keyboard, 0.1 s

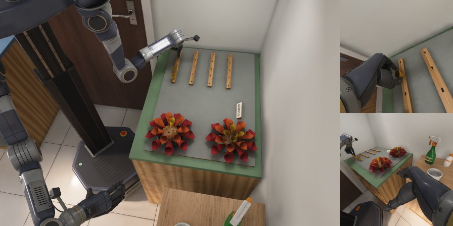R -274 892 290, -4 72 69, 98 -10 16, 96, tips 15 -12 123, 21 106 124, 4 106 125, -13 107 122, -28 104 102. L 3 1006 1102, -1 100 -1, 7 -1 -100, 10, tips 15 -29 125, 15 -64 126, 6 -43 74, -10 -40 66, -21 -39 60. Base. Camera 1066, -4 83 56, 100 5 0

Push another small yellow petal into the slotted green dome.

L> d1 r3 x10 thumb 1 -4 0 index 1 4 -1 middle 0 0 -1 ring 0 0 -1 little 0 0 -1
